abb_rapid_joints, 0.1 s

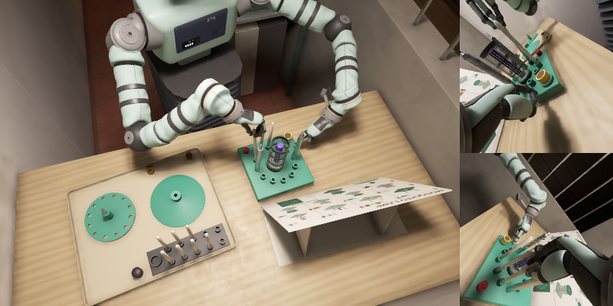R joints 65 32 -26 112 93 -108 42, 505 -27 188, 12 5 -99, 52 85 10, 2, tips 13 32 105, 20 47 105, 5 46 106. L joints 61 57 -48 86 122 -74 -29, 550 182 36, 0 -3 -100, -19 98 -3, 0, tips 28 -65 80, 25 -92 102, 5 -34 54. Torso joints 189. Base. Camera 905 -325 1000, -41 22 -89, 49 87 -1
T_ROB_R: MoveAbsJ [65.3,31.7,-25.8,111.9,93.1,-108.1,41.5], vmax, fine, tool0;
T_ROB_R: g_MoveTo 1.8;
T_ROB_R: Set_thumb [12.8,32.1,104.8];
T_ROB_R: Set_index [20.1,47.1,105.1];
T_ROB_R: Set_middle [4.8,45.9,105.6];
T_ROB_L: MoveAbsJ [61.3,57.1,-48.4,86.3,122.2,-73.5,-28.6], vmax, fine, tool0;
T_ROB_L: g_MoveTo 0.0;
T_ROB_L: Set_thumb [27.7,-65.5,79.5];
T_ROB_L: Set_index [24.7,-92.5,102.0];
T_ROB_L: Set_middle [4.5,-33.7,53.5];
Set_torso [189.1];
Set_base [0.0,0.0,0.0];

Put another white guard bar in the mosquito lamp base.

T_ROB_R: MoveAbsJ [68.5,30.7,-28.2,108.1,92.8,-111.2,50.7], vmax, fine, tool0;
T_ROB_R: g_MoveTo 0.0;
T_ROB_R: Set_thumb [12.5,37.5,103.6];
T_ROB_R: Set_index [20.1,45.5,104.9];
T_ROB_R: Set_middle [4.8,43.4,104.5];
T_ROB_L: MoveAbsJ [61.5,56.7,-49.5,85.8,120.8,-73.9,-28.2], vmax, fine, tool0;
T_ROB_L: Set_thumb [27.7,-65.4,79.5];
T_ROB_L: Set_index [23.9,-78.1,105.9];
T_ROB_L: Set_middle [4.4,-34.2,53.9];
Set_torso [189.9];
Set_base [-0.1,-0.1,0.0];
